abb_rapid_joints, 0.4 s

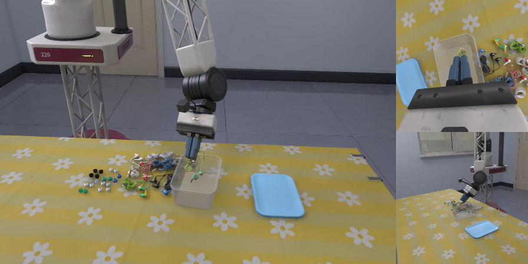R joints -48 21 60 78 85 -37 149, 635 521 112, 67 -15 -73, -22 -98 0, 2. Camera 1315 558 558, -87 -3 -49, -4 100 2
MoveAbsJ [-48.3,21.1,60.0,77.6,85.2,-37.0,148.5], vmax, fine, tool0;
g_MoveTo 2.0;

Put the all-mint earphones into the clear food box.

MoveAbsJ [-46.5,26.1,59.9,73.6,84.2,-34.1,148.0], vmax, fine, tool0;
g_MoveTo 0.0;
